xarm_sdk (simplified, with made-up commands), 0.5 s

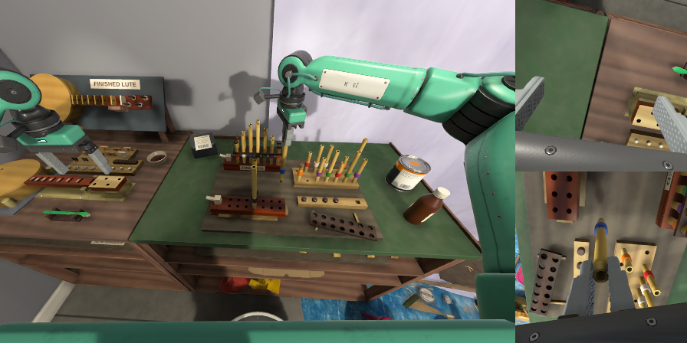R 620 -96 1197, 0 -1 -100, 98 21 0, 14. L 481 468 1200, 0 0 -100, 0 100 0, 110. Base. Camera 138 2 1524, 72 0 -70, -1 -100 0
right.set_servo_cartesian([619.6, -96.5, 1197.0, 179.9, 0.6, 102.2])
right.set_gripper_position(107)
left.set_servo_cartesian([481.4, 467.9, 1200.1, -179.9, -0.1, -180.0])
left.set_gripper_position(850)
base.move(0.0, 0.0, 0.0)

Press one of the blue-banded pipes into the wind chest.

right.set_servo_cartesian([587.2, 18.1, 1204.3, 180.0, 0.3, 98.6])
right.set_gripper_position(0)
left.set_servo_cartesian([481.1, 467.8, 1200.2, -180.0, -0.1, -180.0])
